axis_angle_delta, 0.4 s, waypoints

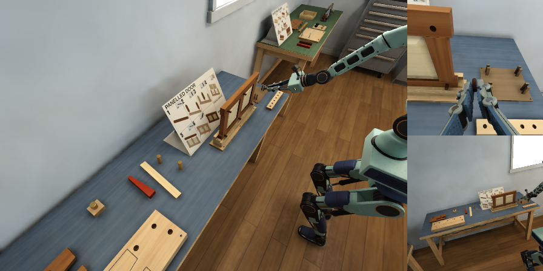R 645 -80 169, 81 -5 -58, 15 -95 28, 9. Base. Camera 426 953 835, 37 -56 -74, -83 -56 1

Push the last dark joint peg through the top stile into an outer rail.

position: 0.1 7.4 6.5; rotation: 0.53 -0.84 -0.15 28.8; gripper: 0.7
base: 0.0 0.0 0.0
